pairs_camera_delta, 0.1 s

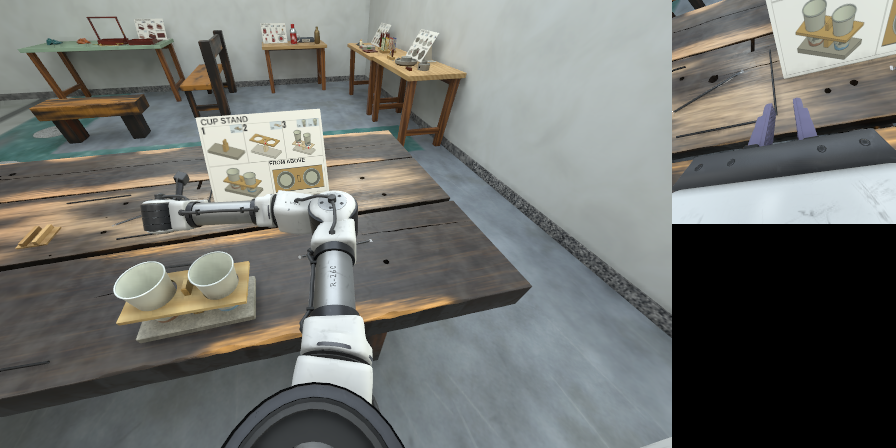R -405 -45 726, -19 -13 97, 97 -15 17, 26. Base. Camera 563, 0 -73 -68

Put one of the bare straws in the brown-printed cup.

position x=-30 y=-1 z=+39 rotation rx=+0.3 ry=-0.4 rz=+0.0
